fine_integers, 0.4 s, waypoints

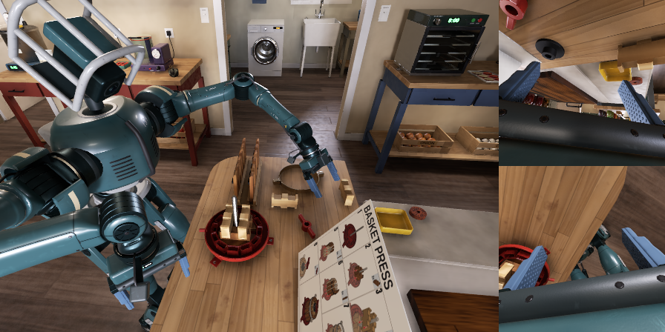R 385 -272 1003, 1 1 -100, -57 -82 -1, 106. L 657 270 907, 58 -24 -78, 38 93 0, 110. Base. Camera 665 -440 1504, -31 73 -61, 93 38 -2
38510,-27207,100347,-29903,9284,-136,10556,65742,27027,90747,4747,24214,-1661,11000,0,0,0

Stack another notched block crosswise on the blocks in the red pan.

38518,-27299,100270,-29871,9403,-68,10556,70727,33364,88747,-2284,24458,963,11000,-57,-5,0
